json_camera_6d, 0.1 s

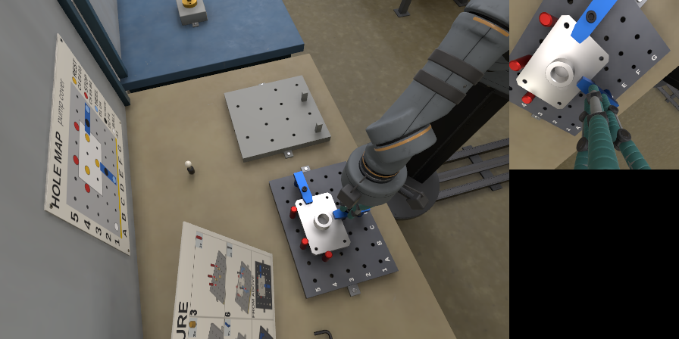R 219 91 693, 4 48 88, -17 -86 48, 11. Base. Camera 1606, -4 -47 -88
{"arm": {"position": [0.219, 0.091, 0.693], "rotation": [-0.985, 0.165, -0.050, -0.169, -0.862, 0.478], "gripper": 0.011}, "base": [0.000, 0.000, 0.000]}

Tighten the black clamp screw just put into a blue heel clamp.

{"arm": {"position": [0.219, 0.091, 0.693], "rotation": [-0.937, -0.290, 0.192, 0.347, -0.830, 0.437], "gripper": 0.000}, "base": [0.000, 0.000, 0.000]}
